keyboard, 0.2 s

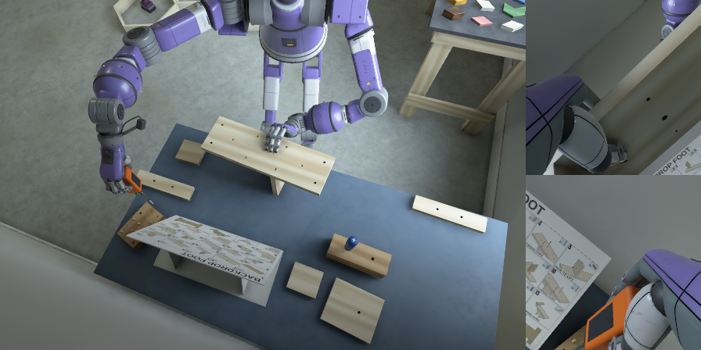R -456 881 394, 1 100 -2, -21 -2 -98, 34, tips 0 20 122, 19 66 124, 5 71 125, -10 74 122. L -55 1022 556, -37 -1 -93, 16 98 -8, 12, tips 16 -32 125, 21 -60 125, 5 -58 125, -12 -56 121. Base. Camera 1194, -7 91 41, 100 8 0

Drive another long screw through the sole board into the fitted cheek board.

R> d26 r35 w5 x15 L> x12
